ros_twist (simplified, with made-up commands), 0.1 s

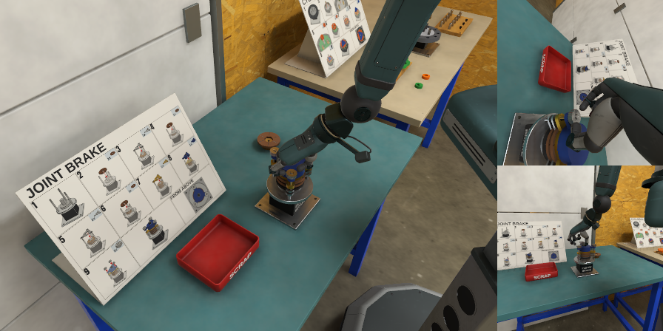R 167 487 164, 30 5 -95, -17 99 0, 16, tips 15 25 108, 17 67 109, 7 44 63. Base. Camera -463 643 790, 73 -7 -69, -10 -100 0

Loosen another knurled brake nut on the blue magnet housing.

twist: {linear: {x: 0.046, y: 0.010, z: 0.027}, angular: {x: 0.00, y: 0.22, z: -0.32}}
gripper: {position: 0.028}
thumb: {thumb_x: 0.010, thumb_y: 0.016, thumb_z: 0.002}
index: {index_x: 0.000, index_y: 0.000, index_z: 0.000}
middle: {middle_x: 0.000, middle_y: 0.003, middle_z: 0.016}
cmd_vel: {linear: {x: 0.000, y: 0.000}, angular: {z: 0.00}}
